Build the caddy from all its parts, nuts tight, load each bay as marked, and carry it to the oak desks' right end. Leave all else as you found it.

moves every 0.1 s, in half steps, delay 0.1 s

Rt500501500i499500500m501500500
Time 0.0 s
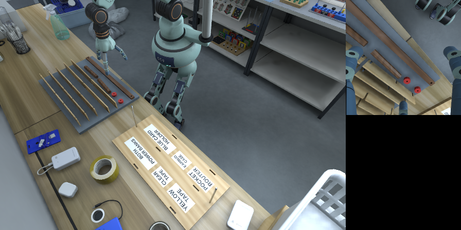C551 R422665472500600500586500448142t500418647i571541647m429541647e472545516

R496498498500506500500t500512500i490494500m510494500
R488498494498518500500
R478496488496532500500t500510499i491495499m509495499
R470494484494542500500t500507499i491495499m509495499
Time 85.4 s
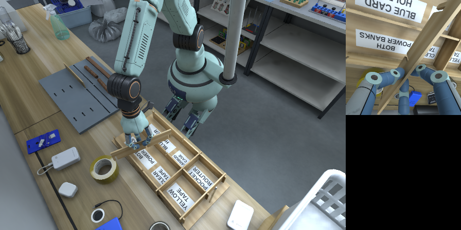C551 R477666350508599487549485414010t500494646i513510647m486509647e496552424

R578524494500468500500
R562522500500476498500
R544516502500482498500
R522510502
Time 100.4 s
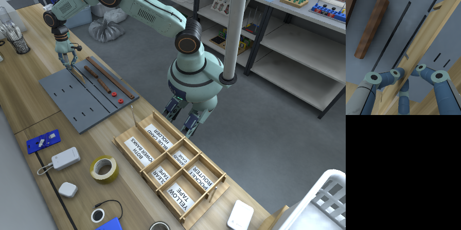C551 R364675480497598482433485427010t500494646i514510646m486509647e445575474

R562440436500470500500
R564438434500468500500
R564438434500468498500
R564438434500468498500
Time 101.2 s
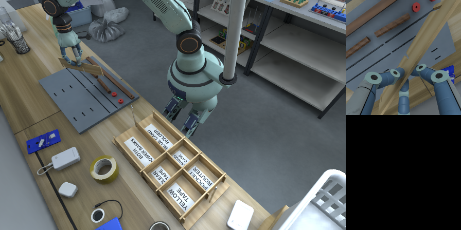C551 R392649452505599484473486405010t500494646i514510646m486509647e471551460

R564442434500470498500
R568454430498474498500
R570474424498480498500
R574488420500480498500
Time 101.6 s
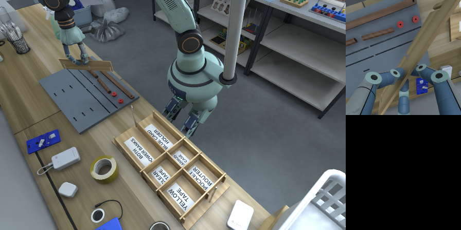C551 R408637435509599485494486401010t500494646i514510646m486509647e484544456

R576496422500478498500
R576500422498476498500
R576500422498474498500
R576500420500474498500
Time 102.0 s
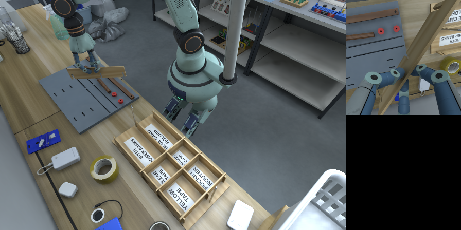C551 R423637420511598487509486401010t500494646i514510646m486509647e493541454

R576500422500474498500
R578502422498472498500
R578504420498470500500
R576512422498466500500
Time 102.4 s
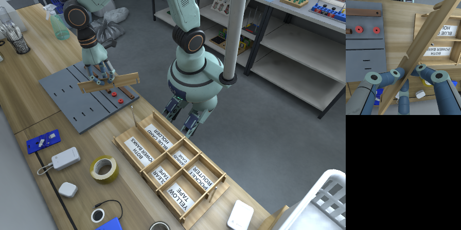C551 R442638401514599490532486406010t500494646i514510646m486509647e498540453

R572522424498462498500
R570538428500460498500
R564552434500460498500
R544574456498468498500
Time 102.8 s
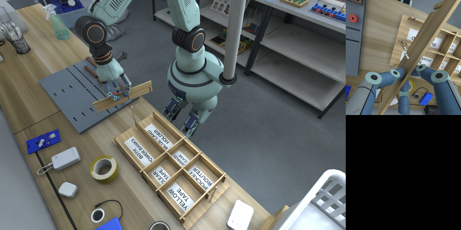C551 R456644387516599495555486418010t500494646i514510646m486509647e497542446

R520592478498478498500
R502594498
R492584510500496500500
R490564512
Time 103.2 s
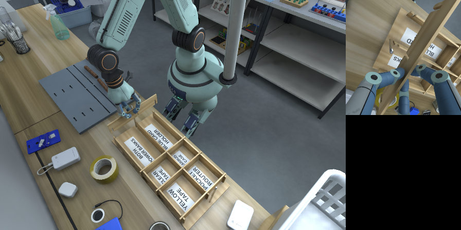C551 R460663383518598497566485426010t500494646i514510646m486509647e491547438

R492544508
R496524504
hold
hold
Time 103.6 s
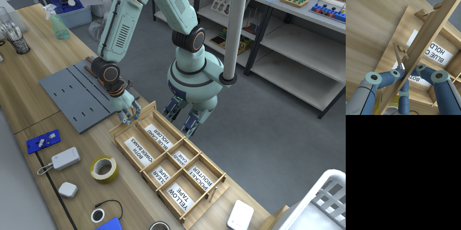C551 R459671384518598497566486426010t500494646i514510646m486509647e488549435

hold
R500504502496502502500
R498508504494502504500
R498510504
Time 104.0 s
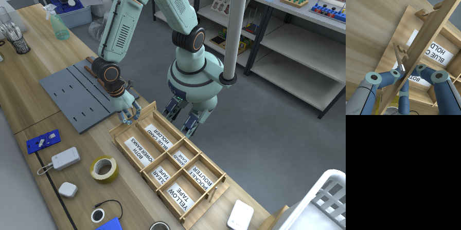C551 R458672385516598494566485426010t500494646i514510646m486509647e488548436

R500512502
R500516500
R500516500
R500514500498500500500
